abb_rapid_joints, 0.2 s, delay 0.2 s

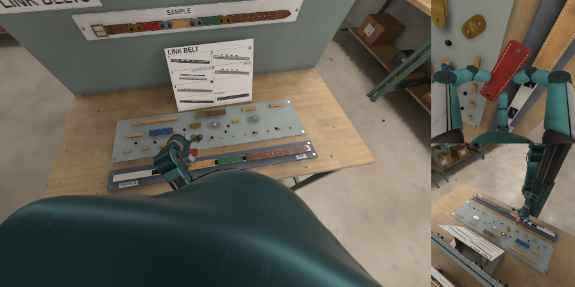R joints -58 -3 129 -30 -82 -144, 323 259 45, 19 12 -98, -94 -25 -21, 41, tips 0 -32 137, 24 14 135, -24 14 135. Torso joints 695. Base. Head 19 62. Camera 90 21 713, 44 15 -89, 33 -95 0
MoveAbsJ [-58.0,-2.5,128.7,-30.5,-82.4,-144.0], vmax, fine, tool0;
g_MoveTo 41.2;
Set_thumb [0.0,-32.2,136.6];
Set_index [23.6,13.7,134.7];
Set_middle [-23.7,13.7,134.9];
Set_torso [695.4];
Set_base [0.0,0.0,0.0];
Set_head [19.0,62.4];

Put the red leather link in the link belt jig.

MoveAbsJ [-71.2,-4.8,127.3,-34.4,-79.8,-143.4], vmax, fine, tool0;
g_MoveTo 26.3;
Set_thumb [0.0,-28.9,135.3];
Set_index [21.5,12.7,133.9];
Set_middle [-21.4,12.7,134.0];
Set_base [-0.1,0.0,0.0];
Set_head [18.9,62.4];
